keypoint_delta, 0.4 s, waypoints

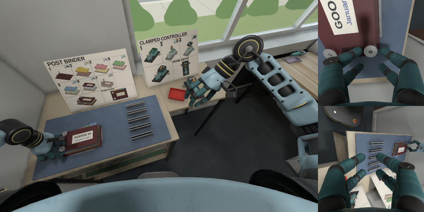R 131 376 273, -53 82 -21, -76 -57 -31, 19, tips 19 -18 131, 19 18 131, -19 18 131, -19 -18 131. L -480 582 135, -8 100 -2, 18 0 -98, 32, tips 19 24 131, 19 -24 131, -19 -23 131, -19 23 131. Base. Camera 651, 0 84 55, 100 0 0

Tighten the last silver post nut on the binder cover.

R500500500497497499503503501i500500500m500500500r500500500 L505500493551500522480500449t500500500i500500500m500500500r500500500 B500500500
